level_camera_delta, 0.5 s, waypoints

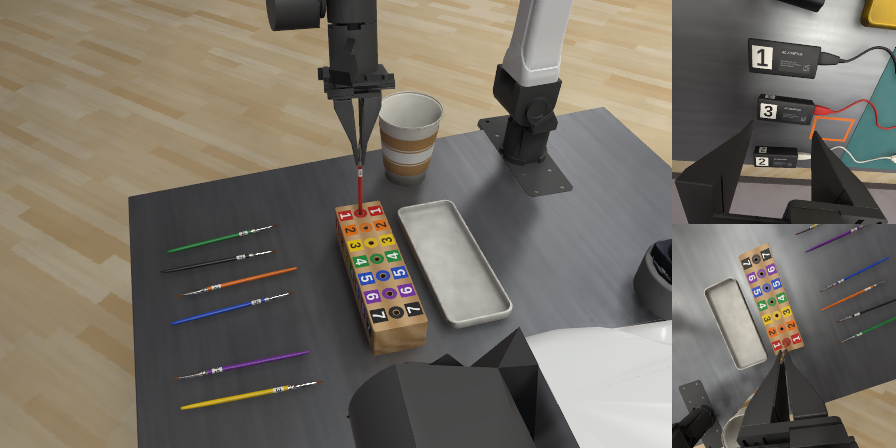R 18 426 562, 3 94 -34, -100 1 -5, 4. L 69 442 83, -3 100 -3, 17 -2 -99, 75. Camera 1360, -2 69 72, 100 2 0

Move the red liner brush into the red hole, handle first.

R500500500500498500539 L500500500
